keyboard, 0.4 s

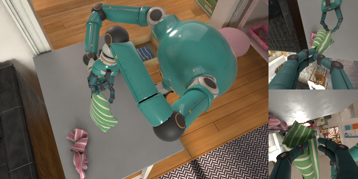R -117 892 444, 38 21 -90, 92 -18 35, 25, tips 0 -21 146, 12 20 147, -12 21 147. L -125 680 387, -35 91 -23, 90 39 17, 0, tips 0 6 144, 12 -2 146, -12 0 145. Base. Camera 1740, 2 87 50, 100 -2 0

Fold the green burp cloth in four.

R> d3 s6
